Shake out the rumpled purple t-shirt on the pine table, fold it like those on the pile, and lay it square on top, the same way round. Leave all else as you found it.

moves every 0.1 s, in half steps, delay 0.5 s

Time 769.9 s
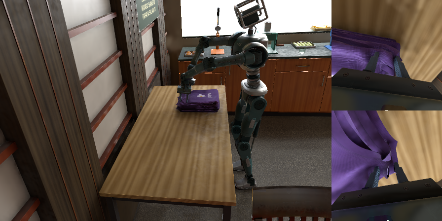C528 R527733782475597504414475545045e575639832 L519734731489599501402489515047e564641678

R483498502497508500500 L483498502
R479498501497508500500 L479498504500500503500
R476500504498508503500 L478500506501500506500
R478498503498510503500 L476500504501500506500e501500511
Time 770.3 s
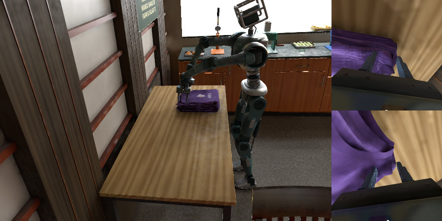C528 R525733782475597504416476548055e575639831 L517733731486599502402486515055e564641679

R476498501498510503500 L476498504501500506500e499504514
R476500501498510503500 L476498504e501506511
R478500503499508502500 L478500503502500504500e499504514
R476500504499508502500 L476500504501500506500e501506511
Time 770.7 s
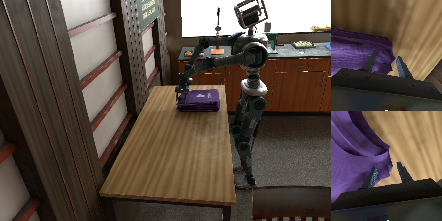C528 R521732783474596504419476553055e575640830 L513733732483598502403483515055e564641680

R476498504498510503500 L476498504501500506500e500508513
R478496503496510502500 L476496504501500506500
R479482501496510502500 L479482504501500506500
R480470502498512503500 L482470504501500508500
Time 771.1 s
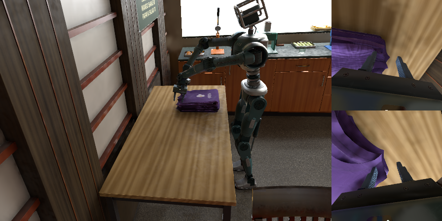C528 R516732783472596504424475560055e574641829 L508732733480598503403479515055e564642683

R482462504496514505500 L483462502503500510500
R488462503496512502500 L487460500501500508500
R508458503498508499500 L507456498499504502500
R528450504498506496500e507460523 L526450493498506496500
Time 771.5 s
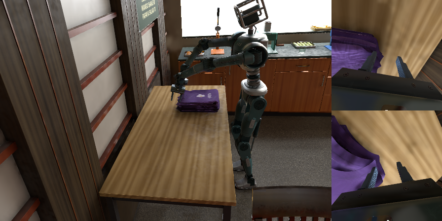C528 R511731784471596504429476566055e574642827 L502731733475597503404475515055e564643686

R537448501498504496500 L536446490498506496500
R539448502499502494500 L537448491497508495500
R539450502498502493500 L537450491498508493500
R539450502498502493500 L536448490498508493500e508454473
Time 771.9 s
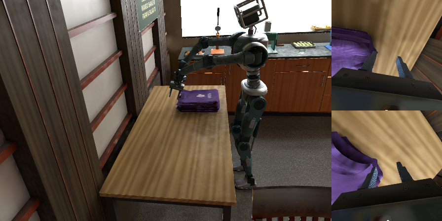C528 R508723785470595505435476573055e574639827 L500723734470595504406469515055e564639684

R544454502498504493500 L541454487495510493500
R549460503498506493500 L546460483495514493500
R550462504499506492500 L548460481496516492500
R553462504499506492500 L548460481496518492500
